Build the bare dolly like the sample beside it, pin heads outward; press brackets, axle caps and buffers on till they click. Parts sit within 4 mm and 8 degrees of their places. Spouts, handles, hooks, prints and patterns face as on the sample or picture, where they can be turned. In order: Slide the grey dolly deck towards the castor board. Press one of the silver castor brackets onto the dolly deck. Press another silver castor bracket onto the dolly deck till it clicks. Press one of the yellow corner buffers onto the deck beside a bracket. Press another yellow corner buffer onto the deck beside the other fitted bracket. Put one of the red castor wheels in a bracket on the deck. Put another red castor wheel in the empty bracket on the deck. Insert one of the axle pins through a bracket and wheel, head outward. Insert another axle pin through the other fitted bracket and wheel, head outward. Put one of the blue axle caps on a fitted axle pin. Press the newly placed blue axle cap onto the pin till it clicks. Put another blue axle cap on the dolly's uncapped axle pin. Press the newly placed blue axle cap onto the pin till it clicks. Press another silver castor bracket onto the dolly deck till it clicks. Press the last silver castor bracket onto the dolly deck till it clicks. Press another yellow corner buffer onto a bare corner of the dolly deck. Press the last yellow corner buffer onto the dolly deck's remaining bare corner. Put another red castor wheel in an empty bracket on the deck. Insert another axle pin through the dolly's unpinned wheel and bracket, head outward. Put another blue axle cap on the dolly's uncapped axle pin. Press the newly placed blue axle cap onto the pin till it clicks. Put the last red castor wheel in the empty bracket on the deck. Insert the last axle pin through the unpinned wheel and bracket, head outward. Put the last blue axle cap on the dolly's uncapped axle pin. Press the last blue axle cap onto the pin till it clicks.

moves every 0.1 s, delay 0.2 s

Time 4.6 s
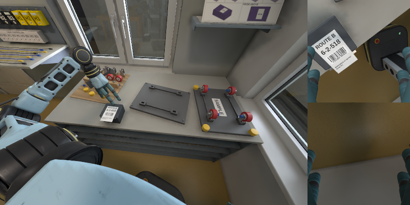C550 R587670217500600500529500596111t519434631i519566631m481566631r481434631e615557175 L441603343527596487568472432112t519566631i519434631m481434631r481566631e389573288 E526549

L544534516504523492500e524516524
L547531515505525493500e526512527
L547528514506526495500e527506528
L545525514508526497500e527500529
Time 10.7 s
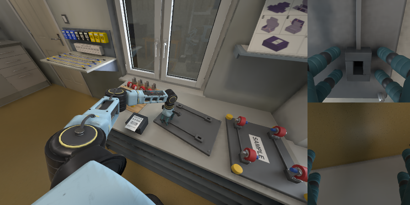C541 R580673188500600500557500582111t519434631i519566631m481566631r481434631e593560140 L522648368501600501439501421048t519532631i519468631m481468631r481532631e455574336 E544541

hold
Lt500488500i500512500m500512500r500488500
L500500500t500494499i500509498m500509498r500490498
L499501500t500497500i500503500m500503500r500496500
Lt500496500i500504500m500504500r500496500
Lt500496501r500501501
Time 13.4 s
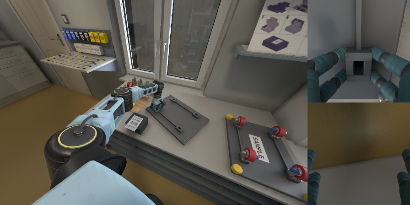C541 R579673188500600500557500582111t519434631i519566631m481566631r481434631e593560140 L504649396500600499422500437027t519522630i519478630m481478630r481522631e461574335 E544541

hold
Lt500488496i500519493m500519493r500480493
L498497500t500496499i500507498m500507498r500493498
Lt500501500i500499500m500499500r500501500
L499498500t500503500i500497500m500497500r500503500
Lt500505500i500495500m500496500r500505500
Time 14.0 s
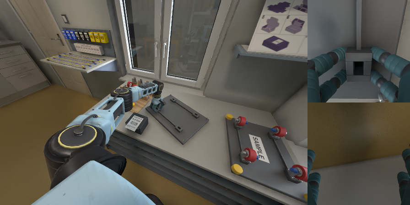C541 R579673188500600500557500582111t519434631i519566631m481566631r481434631e593560140 L504649397500600500422500438028t519522630i519478631m481478630r481522631e462574335 E544541

L499498499t500511500i500490500m500490500r500511500
L500496499t500508500r500509500
L500493499i500494500m500494500
L500484499e496490503
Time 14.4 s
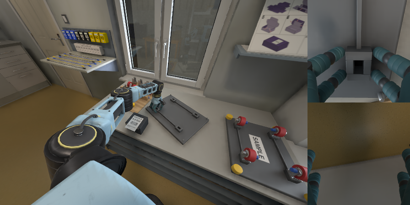C541 R580673188500600500557500582111t519434631i519566631m481566631r481434631e593560140 L504648397500600500422500437044t519531631i519470631m481471631r481530631e462574336 E544541

L499475499r500501500
L498468499
L499466499
L499470499
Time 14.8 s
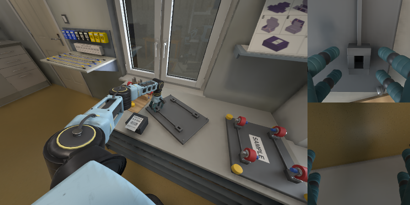C541 R580673188500600500557500582111t519434631i519566631m481566631r481434631e593560140 L504644397500600500422500437050t519533631i519467631m481467631r481533631e460571336 E544541

L499478499
L499488499
L500495499
hold
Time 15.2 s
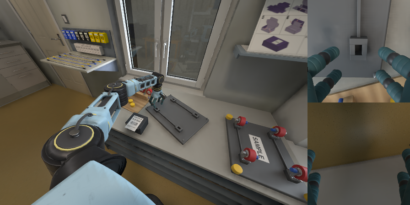C541 R580673188500600500557500582111t519434631i519566631m481566631r481434631e593560140 L504633397500600500422500437050t519533631i519467631m481467631r481533631e456567337 E544541

hold
hold
B500501498
B498504491
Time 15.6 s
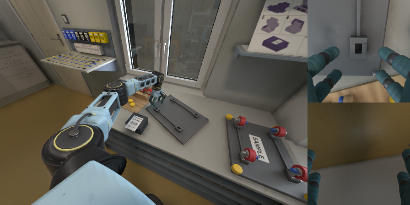C541 R580673188500600500557500582111t519434631i519566631m481566631r481434631e593560140 L504632397500600500422500437050t519533631i519467631m481467631r481533631e456567337 E544541

B497509481
B495515471
B494520462
B492524453
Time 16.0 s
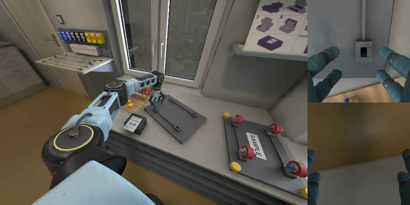C541 R579674188500600500557500582111t519434631i519566631m481566631r481434631e594560141 L503632397500600500422500437050t519533631i519467631m481467631r481533631e455567337 E544541

B491528444
B490531437
B490534431
B489537426
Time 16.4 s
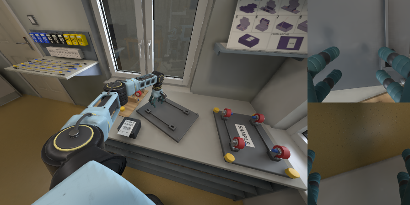C541 R579673188500600500557500582111t519434631i519566631m481566631r481434631e596560142 L504632397500600500422500437050t519533631i519467631m481467631r481533631e455567336 E544541

B488540422
B488541419
B488541418
B488541418
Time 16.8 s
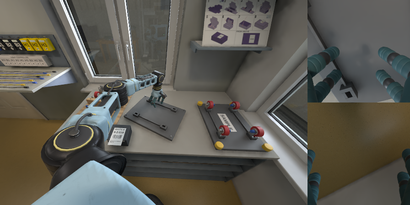C541 R579673188500600500557500582111t519434631i519566631m481566631r481434631e597560142 L504632397500600500422500437050t519533631i519467631m481467631r481533631e455567335 E544541

B488541419
B489540421
B489538424
B490536429
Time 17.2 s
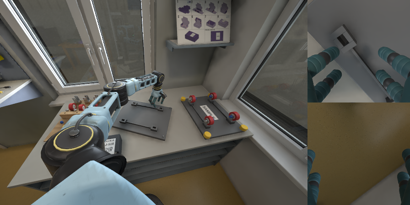C541 R580673188500600500557499582111t519434631i519566631m481566631r481434631e593560140 L504632397500600500422500437050t519533631i519467631m481467631r481533631e457567337 E544541

B490533435
B491529442
B492525449
B493521458
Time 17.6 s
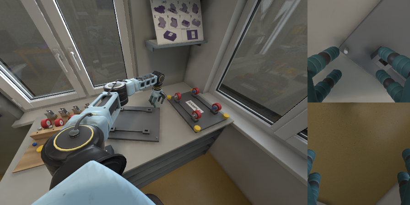C541 R580673188500600500557500582111t519434631i519566631m481566631r481434631e593560140 L504632397500600500422500437050t519533631i519467631m481467631r481533631e457567337 E544541

B494516468
B496511478
B498506487
hold
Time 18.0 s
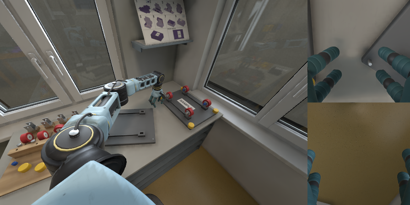C541 R580673188500600500557500582111t519434631i519566631m481566631r481434631e595560140 L504632397500600500422500437050t519533631i519467631m481467631r481533631e457567336 E544541

hold
hold
hold
hold
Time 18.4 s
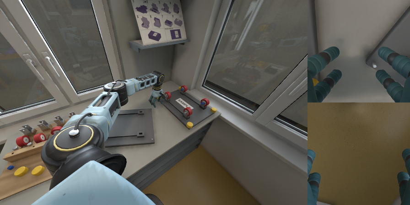C541 R580673188500600500557500582111t519434631i519566631m481566631r481434631e593560140 L504632397500600500422500437050t519533631i519467631m481467631r481533631e457567337 E544541

R499502500 L499501499
R500508500e500508500 L500507499e501508500
R500515499e500516500 L500515499e501516500
R500520500e499521499 L500520499e501522500
R499518499e499519499 L499518500e501520500
